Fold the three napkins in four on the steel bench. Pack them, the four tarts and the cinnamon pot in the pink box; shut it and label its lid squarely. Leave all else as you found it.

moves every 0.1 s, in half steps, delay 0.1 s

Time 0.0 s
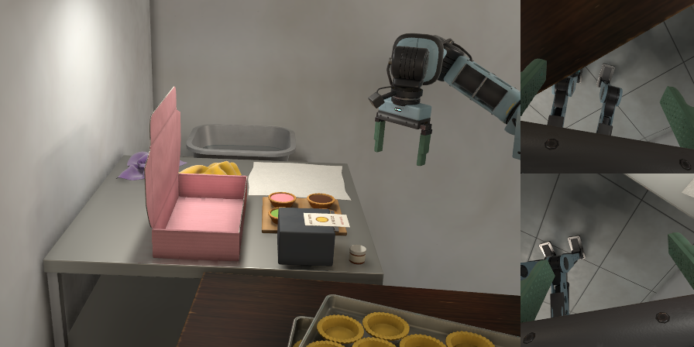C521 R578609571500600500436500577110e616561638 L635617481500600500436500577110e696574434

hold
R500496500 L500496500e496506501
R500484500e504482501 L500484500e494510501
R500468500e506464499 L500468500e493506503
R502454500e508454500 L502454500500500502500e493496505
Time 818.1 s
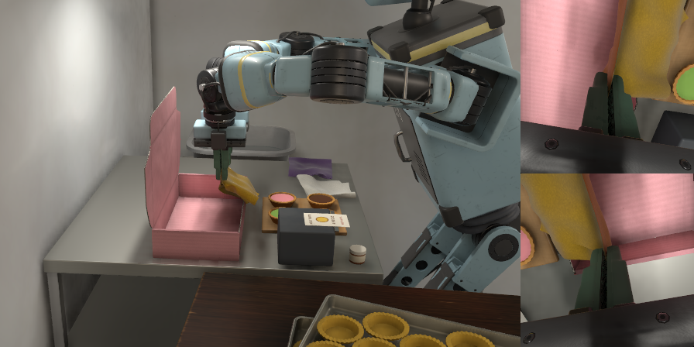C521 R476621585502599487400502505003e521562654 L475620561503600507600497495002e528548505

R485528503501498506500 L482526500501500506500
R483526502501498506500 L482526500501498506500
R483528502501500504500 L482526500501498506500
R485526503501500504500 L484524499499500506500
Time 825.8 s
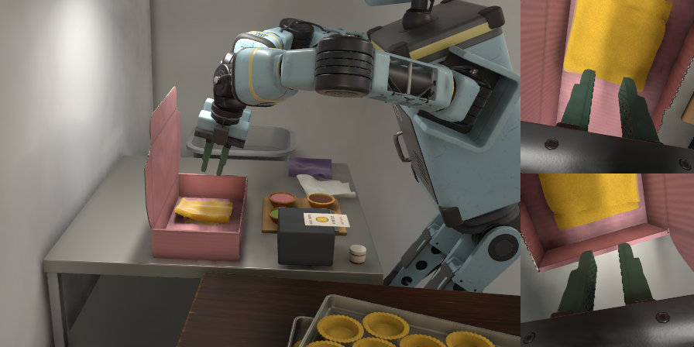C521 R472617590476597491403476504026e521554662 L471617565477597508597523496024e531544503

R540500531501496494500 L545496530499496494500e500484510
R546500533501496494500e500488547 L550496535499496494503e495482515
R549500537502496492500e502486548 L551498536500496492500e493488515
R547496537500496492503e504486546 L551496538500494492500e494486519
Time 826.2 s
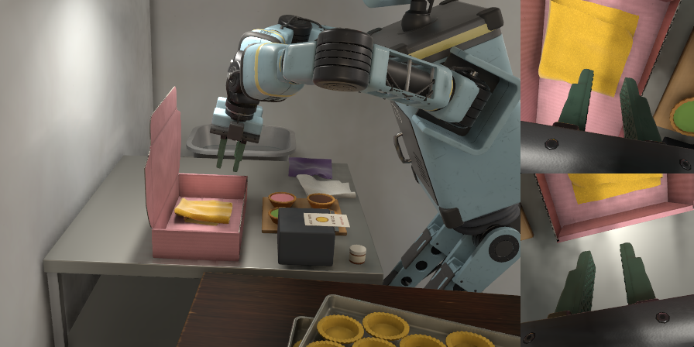C521 R480617597480598491402480501026e520552672 L480617572481598507598519498027e530542505

R549504537500496490500 L554504534498494491500e494488517
R548500535502496492500 L554498534499496494503e494490519
R546500531502496492500 L550498532499496494500e494492517
R545502528502496492500 L549500527500496492500e496488518
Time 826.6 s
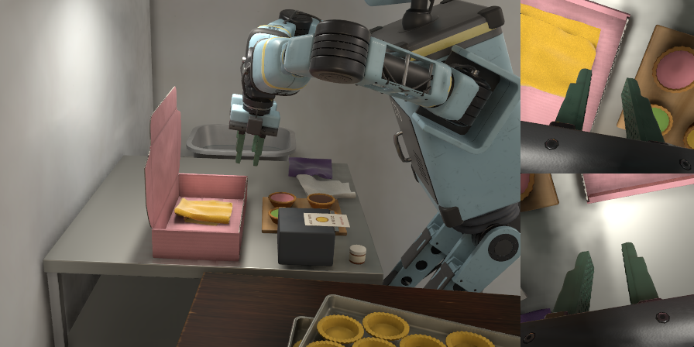C521 R492617605487599491401487497029e522549684 L493616580487599505599513502030e529538509

R541502526502496492500 L545502526500496492500e495494513
R542506524501494494503 L546506524499494494500e495494513
R542512522501494494500 L548512523499494494500
R544518522504494493500 L550516523501494494503
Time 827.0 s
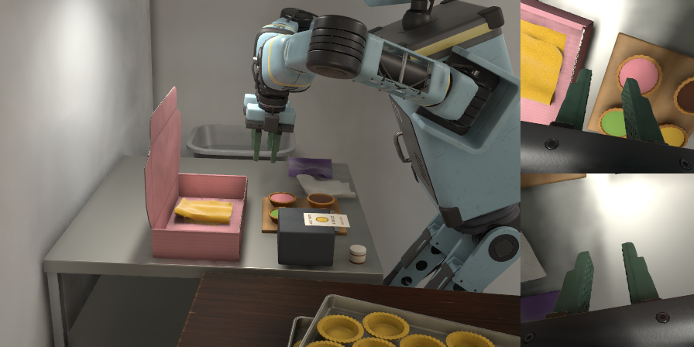C521 R500617610491599491401491494032e523549689 L502617585491599504599509506030e528537512

R546520522504494493500 L550520523502494492500
R546524522504494493500 L550524523500494492500
R546528522502494492500 L550526523499494494500
R544528522501494494503e502508517 L550528523499494494500e486502526
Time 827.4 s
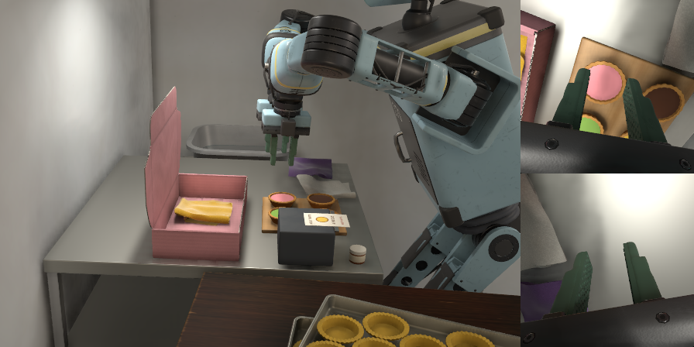C521 R510622615497600493401496490032e524551693 L513621590496600504599504510033e526538516

R543528520501494494500e503506513 L549530521501494494500e488506526
R541528517503494495500 L545530518501496494500e489508524
R537530516503496495500 L542528515501496494500e489512522
R533528516501496494500 L538528514499496494500
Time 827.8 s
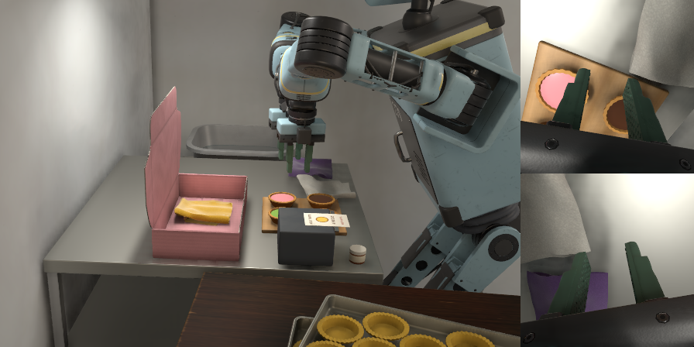C521 R520628619501600495401500485035e524553696 L524627595500600504599500514033e523539522

R530524513501496494500 L534524514499496494500
R525522509501496496500 L530522513501496496503
R519516506 L521516507500496498500
R513512505500498498500 L515512505500498498500
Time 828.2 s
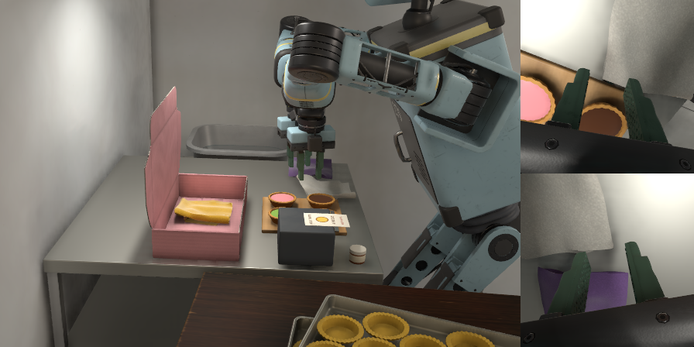C521 R527634622505600496402504482035e524557698 L532633598504600504598496518036e521543527

R507506504
hold
hold
hold
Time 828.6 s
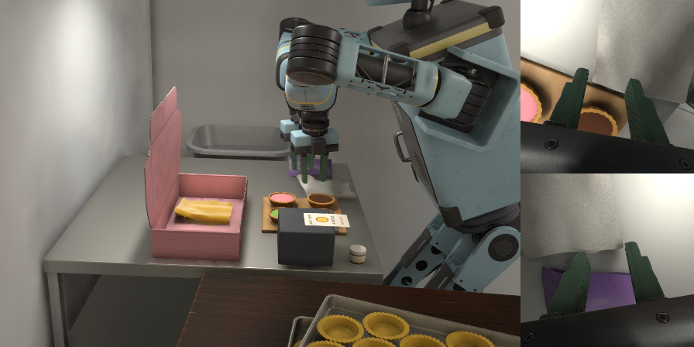C521 R529635623506600496402505482035e524557699 L533634598504600505598495519036e520544527

R499504494498500500504 L500506500504500501500
R501510488494500499506 L500510500508498502500
R501516484490498498500 L500516500512498501500
R503518484488498497503 L500518502512496501503
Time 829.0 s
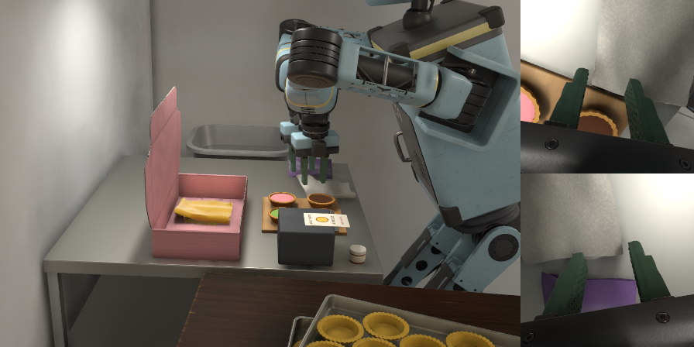C521 R529637621507599492402505481041e524559699 L533636598504599510598494519036e521546525

R503518484488498497500 L500520500512496503500
R501518486488498497500 L500520500512498503500
R501518488490498498500 L500520500510498502500
R500518492 L500518502508498502500
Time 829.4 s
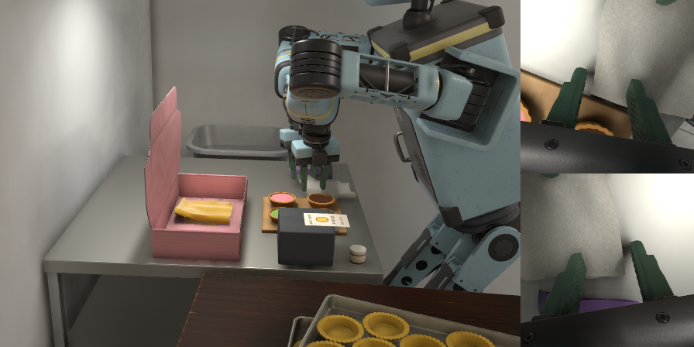C521 R529641618509598484402505479044e524564700 L533641598502598518598494521039e521550521

R501516496498500500500 L500516500e500508502
R500516498498500500503 L500516500
R500516500 L500514500
R500516500 L500514500
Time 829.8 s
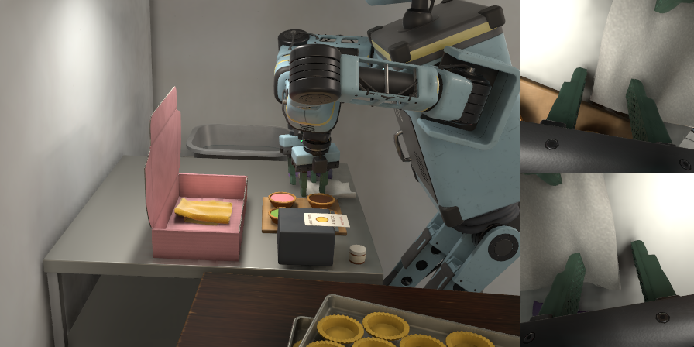C521 R529644617509598483402505479047e524567700 L533644599502598520598494521039e520552521

R500512500 L498512500
R500510500 L500508500
hold
R500510500500500500496 L500508500500500498497
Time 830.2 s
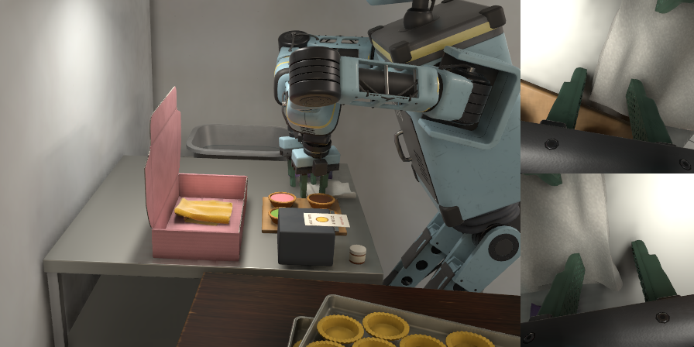C521 R529645617509598483402505479047e524567700 L533645599501598520598495521039e520553521

hold
R502510500500500500495 L500508500500500498495
R502510500 L504508501
R504510501500500500496 L506508501500500498496
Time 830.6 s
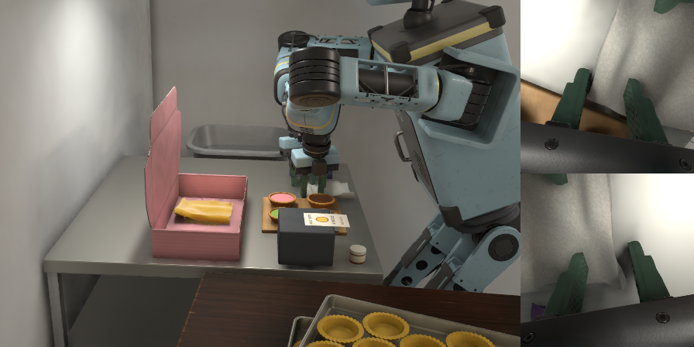C521 R529645617510598483402506479040e524567700 L533645599501598520598495521035e520553521

R506510501 L508508502
R506510501500500500497 L508508502501500496495
hold
R505510503500500500497 L506508501499500496497
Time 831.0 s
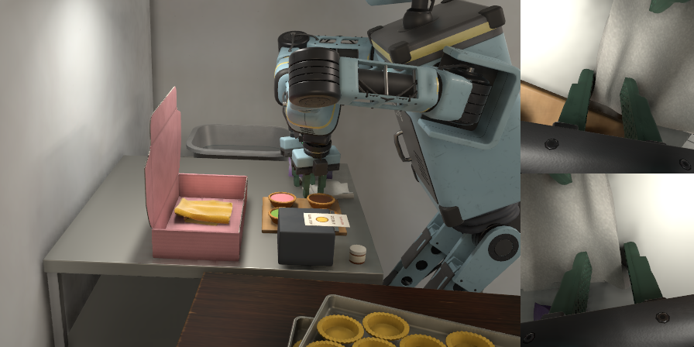C521 R530645617510598483402506479033e524567700 L534645599502598520597494522027e520553521

R505510503500500498500 L508508500
R506510501500500498496 L510508500501502496495
R506510501
R506510501500500500497 L508508502501500496497
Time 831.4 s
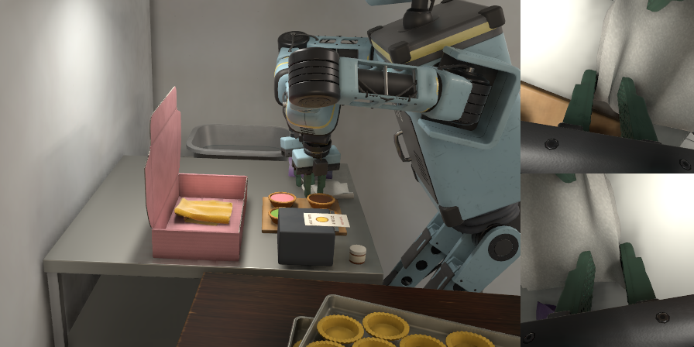C521 R531645617511598483403507479026e524567700 L534645599503598520598493521023e520553521

R505510503500500498500 L510508502
R506510501500500498496 L510508502501500496495
R506510501 L510508502
R506510501500500498497 L508508500501500496497
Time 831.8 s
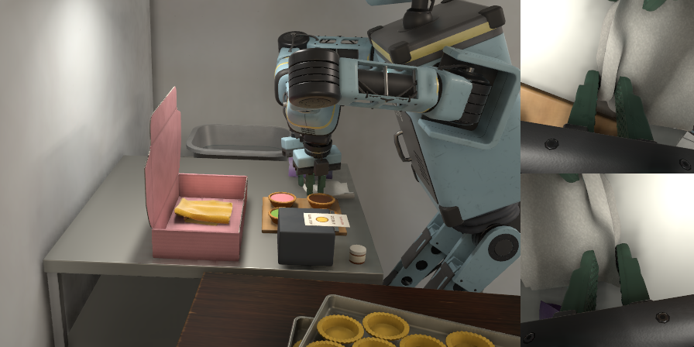C521 R532645617512598483403508479020e524568700 L535645599504598521597491521017e520553521

hold
R505510503500500498497 L506508499499500496496
hold
R505510503502500498497 L506508501500500498496
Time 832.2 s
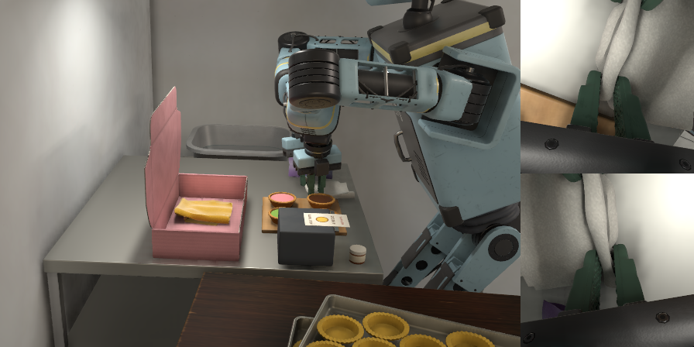C521 R532645618513598483403510479014e525568700 L535645599506598521597490521014e520554520

hold
R506510501500500498497 L506508499501500496495
L508508500
R507510504500500498495 L506508499498500498494
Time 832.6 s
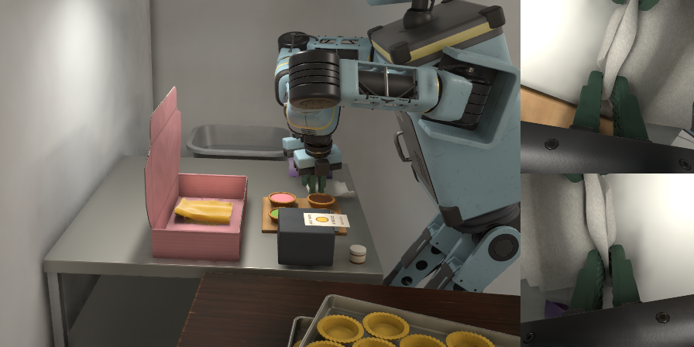C521 R533645618514598484403511479010e524568700 L536645599506597522597489521012e520554520

R509508504500500498495e498498498 L508506502498502498494
R509508504 L506506499
hold
R502506502 L502504498
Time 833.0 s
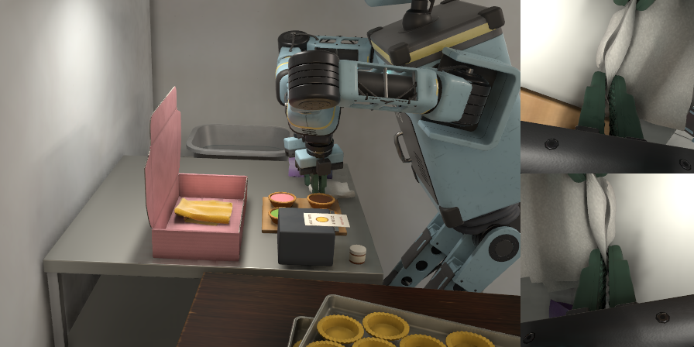C521 R534644618515597483403511479006e524567700 L537644600508597521597488521006e520554520

R502502502502500498490 L502500498
R502498502 L502496498
R500490502 L500490498500500500490
R500482502 L500484498
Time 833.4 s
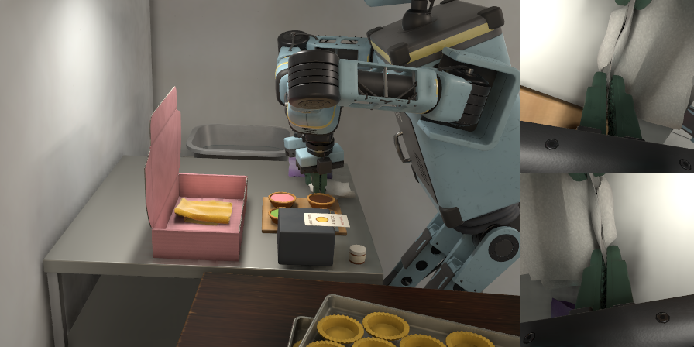C521 R534643618515598484403512479003e524566700 L537643600508597522597488521002e520553520

R502480502 L500482498
R502482502 L500482500e503480503
R500484502 L500484500
R498488500 L500488500
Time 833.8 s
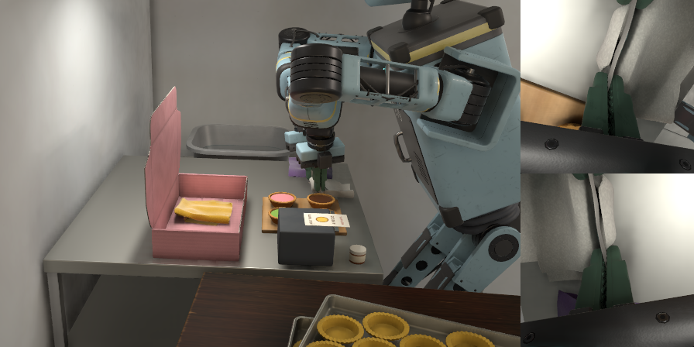C521 R534639618515598484403512479003e525564701 L537639600507597522597488521002e521550520

R500494500 L500494498
L500498498
hold
hold
R500494500 L502496500
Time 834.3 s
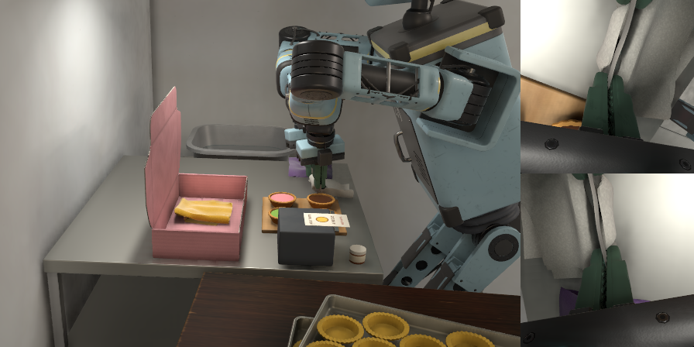C521 R534638618515598484403512479003e525563701 L537638600507597522597488521002e521549519

R502488500 L502488498
R503482503 L502480498
R503478503 L504478501
R503474503 L504474501
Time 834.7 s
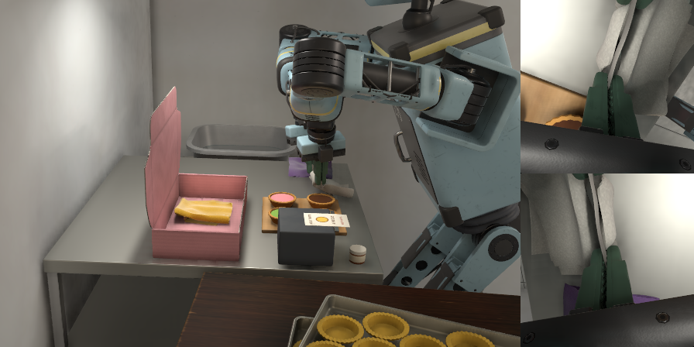C521 R535635618515598484403512480003e525562701 L538635600507597522597488521002e522548519

R504472501 L504472499
R504470501 L504472499
R504472501 L504472501
R503474503 L504474501
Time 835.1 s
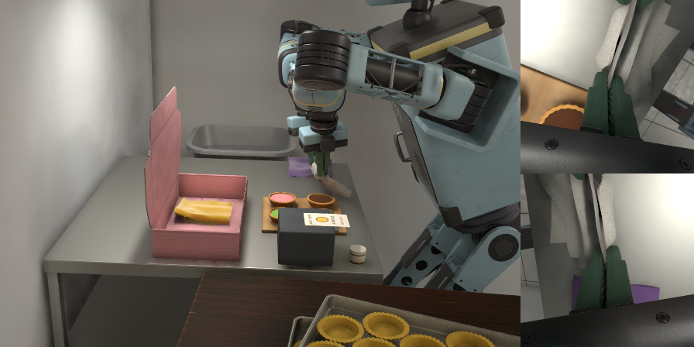C521 R536629618515598484403512480003e525559702 L539629600507597522597488521002e523544518

R503478503 L504478499
R504482501 L504482501
R502488500e502484502 L504488501
hold
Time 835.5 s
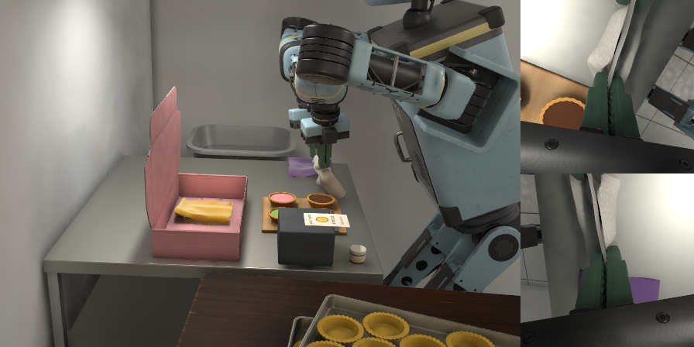C521 R536624618515598484403512480003e526555703 L540624600507597522597488521002e524541517

R500498500 L500498498
hold
hold
hold
R500488500 L498488500e504488499
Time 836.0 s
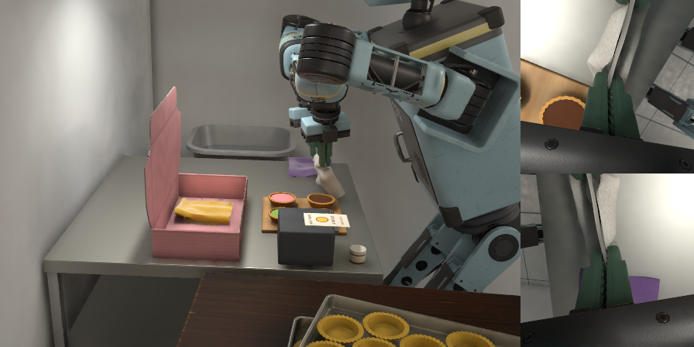C521 R536624618515598484403512479003e526555702 L540624600507597522597488521002e524541517

R498474500 L496476499e508482500
R496464501 L494464499e511478494
R494460501500502500500 L495458497500502500500
R492456498 L491456496500504500500
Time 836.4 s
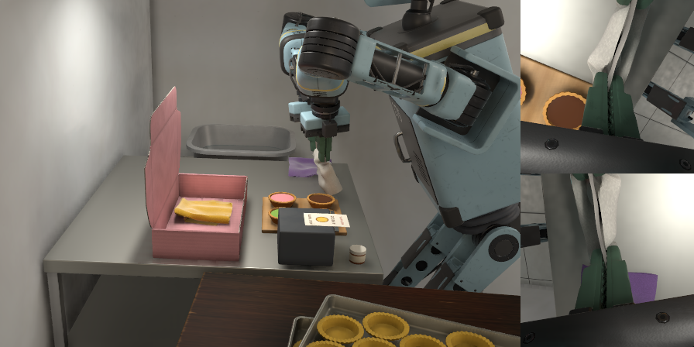C521 R536618618515598484403512480003e527551703 L539618600507597521597488521002e527537515

R490458498500502500500 L488458497
R488464497500504500500 L486464497498504500500
R488470497 L487472495
R485478495500504500500 L483480494500504500500
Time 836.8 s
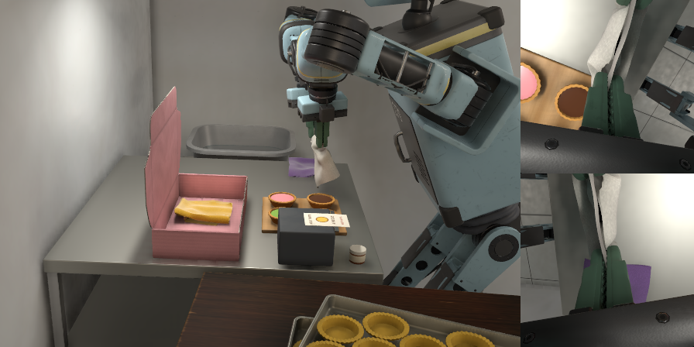C521 R534611618515598483402512482003e528548703 L536610599508597521598488518002e528535513

R479484491502504500500 L476486489500504500500
R472488486502506500500 L469490483500506500500
R467490481500506502500 L464490478500506502500e511500480
R464492476500506502500 L460490475500506502500
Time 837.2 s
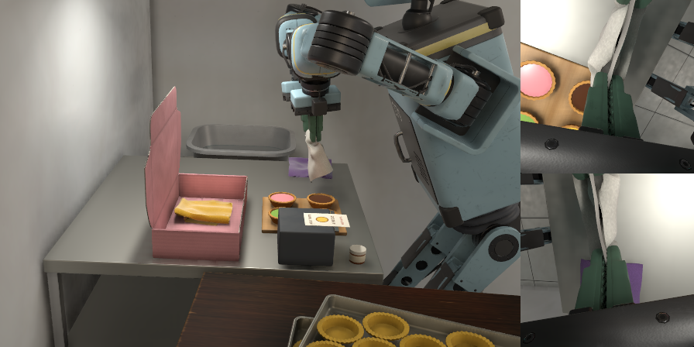C521 R529606615514598483402512486003e527547700 L530606597509597521598488514002e530536509

R463492473500508502500 L457490472500508502500
R461494471500508500500e492494472 L456494468500508500500
R460494467500508500500e491494465 L456496466498508500500
R462496467500508502500e491498465 L458496466498506502500
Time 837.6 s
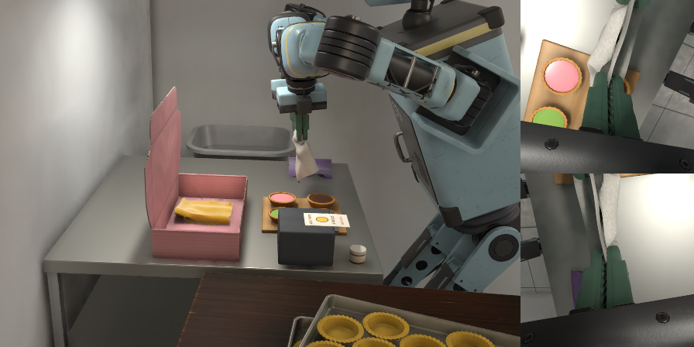C521 R521605610512598482401511490003e525546696 L522605591509597521599489509002e532538505

R466496468500506502500e492498463 L462496467500506502500
R471500465500506502500 L467500464500506502500
R474502461500506502500 L470502461500506502500
R475500458500506502500 L473500457500506502500
